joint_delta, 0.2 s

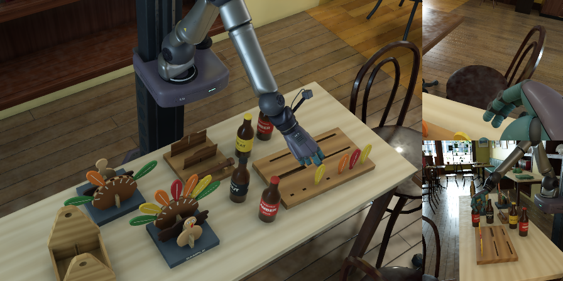R joints -18 30 -7 103 81 18 -52, 597 205 186, 0 47 -88, 100 2 1, 20, tips 16 29 124, 24 64 125, 7 64 125, -10 40 66, -22 39 60. Torso joints 623. Base. Camera 1368 -656 1401, -58 36 -73, 48 88 5

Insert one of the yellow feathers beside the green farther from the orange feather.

R505552552485637451373499i501500500r500500500l501500500 B500500500
